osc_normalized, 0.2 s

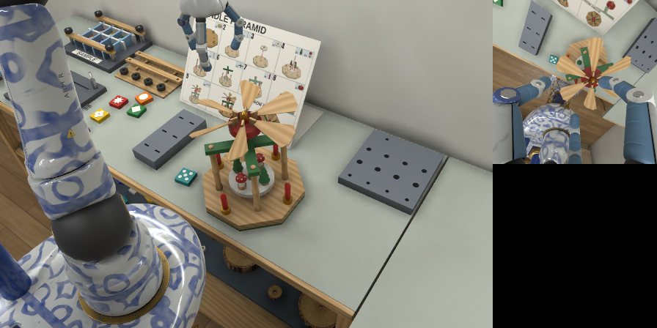R 476 115 393, 1 0 -100, -1 -100 0, 82, tips 0 -49 146, 43 25 147, -43 25 147. Base. Camera -89 -444 879, 52 46 -72, 60 -80 -8

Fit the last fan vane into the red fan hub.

done
